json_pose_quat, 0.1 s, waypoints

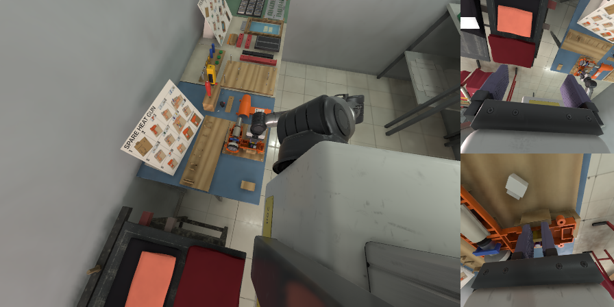R 105 -467 919, 0 3 -100, -100 7 1, 17. L 454 118 1521, 0 0 -100, 0 -100 0, 94. Base. Head -80 69. Camera 170 -55 1711, 6 -36 -93, -98 -17 0
{"right": {"position": [0.105, -0.467, 0.919], "rotation": [0.010, -0.682, 0.731, 0.013], "gripper": 0.017}, "left": {"position": [0.454, 0.118, 1.521], "rotation": [0.000, 1.000, 0.000, 0.000], "gripper": 0.094}, "base": [0.000, 0.000, 0.000], "head": [-1.396, 1.198]}

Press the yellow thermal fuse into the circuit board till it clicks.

{"right": {"position": [0.105, -0.466, 0.918], "rotation": [0.015, -0.682, 0.731, 0.016], "gripper": 0.000}, "left": {"position": [0.453, 0.118, 1.520]}, "head": [-1.378, 1.198]}
